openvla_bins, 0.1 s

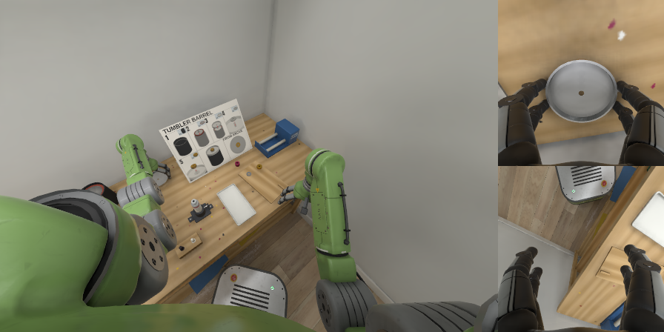R 195 148 633, 0 59 80, -92 -31 23, 126, tips 18 -74 147, 18 74 147, -18 74 147, -18 -74 147. L -489 63 886, 0 59 81, -93 30 -22, 103, tips 18 60 147, 18 -59 147, -18 -58 146, -18 60 147. Base. Camera 765, 0 -60 -80

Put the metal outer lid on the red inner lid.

128 128 128 128 128 128 255 128 128 128 128 128 128 128 128 128 128 128 128 128 128 128 128 128 128 168 128 123 128 128 134 128 128 135 128 128 122 128 128 128 128
